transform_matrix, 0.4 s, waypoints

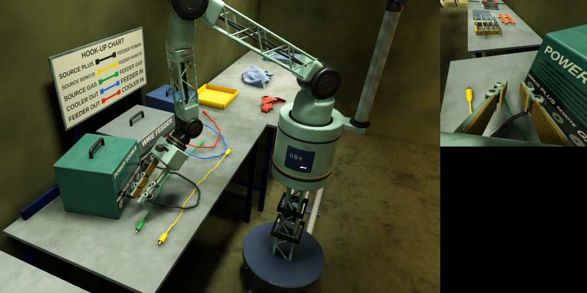R 624 -522 123, 64 -31 -70, -41 -91 2, 38. Base. Camera 1449 152 1006, -78 -32 -53, -41 91 4
matrix: 0.647 -0.412 0.642 0.624 -0.274 -0.911 -0.308 -0.522 0.712 0.024 -0.702 0.123; gripper: 0.038
base: 0.000 0.000 0.000

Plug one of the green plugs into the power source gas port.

matrix: 0.702 0.103 0.705 0.651 0.071 -0.995 0.074 -0.503 0.709 -0.002 -0.706 0.100
